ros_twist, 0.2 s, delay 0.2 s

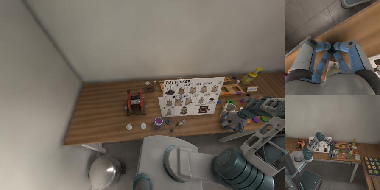R 375 -388 19, 0 0 -100, 87 50 0, 18, tips 0 -20 156, 18 0 156, 0 18 156, -20 0 156. Base. Head 10 55. Camera 11 175 767, 56 10 -82, 17 -98 0

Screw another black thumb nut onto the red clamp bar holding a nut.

twist: {linear: {x: -0.002, y: 0.040, z: 0.061}, angular: {x: 0.00, y: 0.00, z: 0.13}}
gripper: {position: 0.004}
thumb: {thumb_x: 0.000, thumb_y: 0.000, thumb_z: 0.000}
index: {index_x: 0.000, index_y: 0.000, index_z: 0.000}
middle: {middle_x: 0.000, middle_y: 0.000, middle_z: 0.000}
ring: {ring_x: 0.000, ring_y: 0.000, ring_z: 0.000}
cmd_vel: {linear: {x: 0.000, y: 0.000}, angular: {z: 0.00}}
head: {pan: 0.00, tilt: 0.00}
